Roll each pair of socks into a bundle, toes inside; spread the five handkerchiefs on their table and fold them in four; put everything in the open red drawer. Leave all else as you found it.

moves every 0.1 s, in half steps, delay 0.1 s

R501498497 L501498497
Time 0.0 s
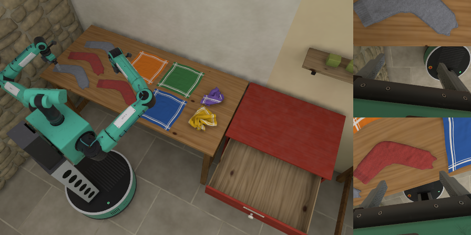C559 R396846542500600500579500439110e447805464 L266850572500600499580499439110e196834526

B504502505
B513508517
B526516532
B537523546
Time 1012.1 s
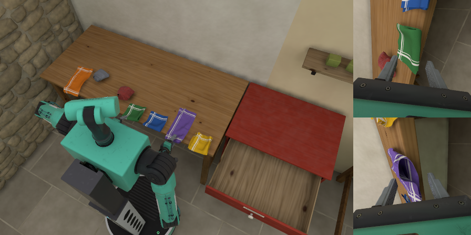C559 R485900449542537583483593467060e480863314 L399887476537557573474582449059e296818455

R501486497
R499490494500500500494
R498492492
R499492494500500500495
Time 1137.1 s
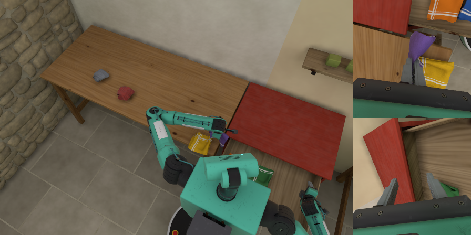C559 R679880359535564568471577443060e664833229 L557864440515595529457533416003e459823445

L574502429498500501500
L573502427496500502500
L568502427e608518505
L564504427497500499500e604494505
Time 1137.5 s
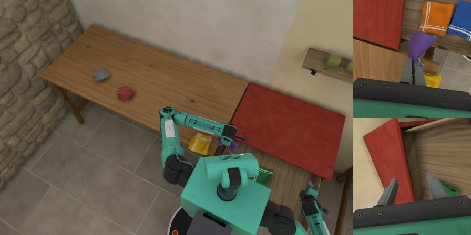C559 R679880359535564568471577443060e664833229 L572865426514595527457531415003e481828448

L559504427497500499500e602470506
L556504429496500502500e599468501
L552504431e594476495
L548506435496502500500e585474490
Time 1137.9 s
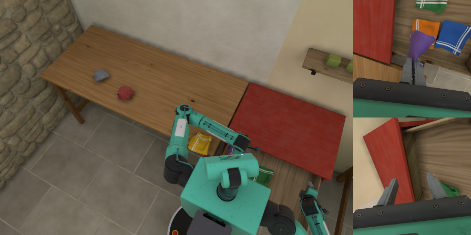C559 R679880359535564568471577443060e664833229 L585866412513596526457530415003e504824449

L543510435494502501500e577490483
L539514435495500503500
L537520432495500503500
L537526427494500501500
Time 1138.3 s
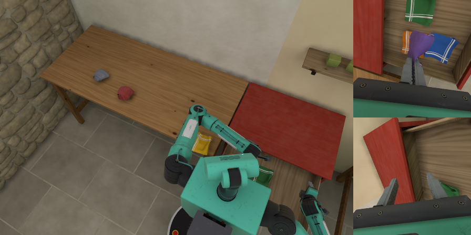C559 R679880359535564568471577443060e664833229 L597869396512597523456526414003e522822445

L536534425494500501500
L534538426495500503500
L529540429495500503500
L524544432494500501500
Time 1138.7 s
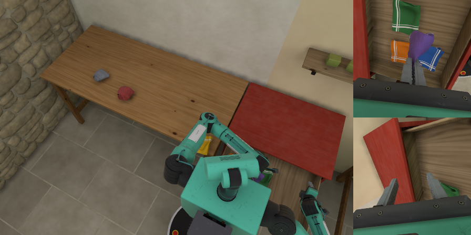C559 R679880359535564568471577443060e664833229 L605876380510598519455521413003e536829436

L516546435494500501500
L511544443494500501500
L504542451493500504500
L497542459493500504500
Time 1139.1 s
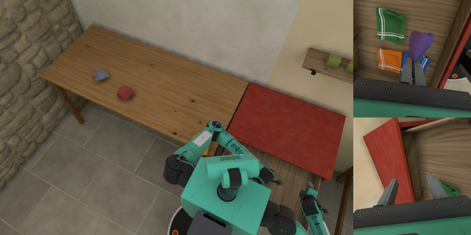C559 R679880359535564568471577443060e664833229 L610886366508599515455517412003e544837427

L490540467
L486540473496500500500
L485540476494500501500
L487542480495500503500
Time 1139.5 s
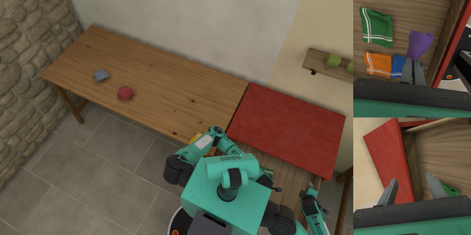C559 R679880359535564568471577443060e664833229 L609895359506599512455514412003e545843423

L487542480
L488542481496500502500e498516487
L491542482495500503500
L490540485
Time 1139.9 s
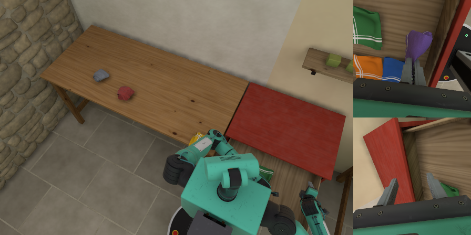C559 R679880359535564568471577443060e664833229 L607904354505600509455510411003e543848420

L493524490
hold
hold
hold
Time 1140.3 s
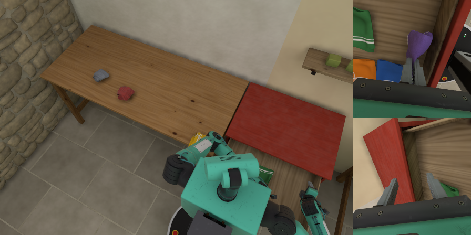C559 R679880359535564568471577443060e664833229 L605911352504600507455508411003e543851418

hold
hold
L496498502
hold
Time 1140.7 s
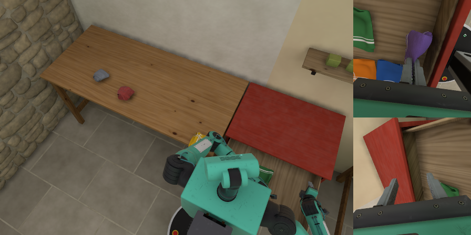C559 R679880359535564568471577443060e664833229 L606911352504600507455508411003e543851418

L497498499
L499498498498500501500
hold
hold
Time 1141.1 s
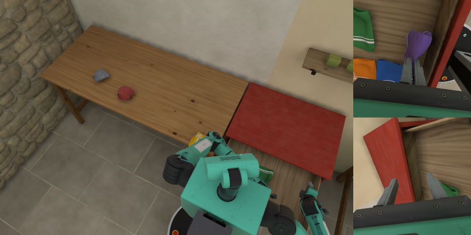C559 R679880359535564568471577443060e664833229 L605911352503600506455507411003e542851419

hold
hold
hold
hold
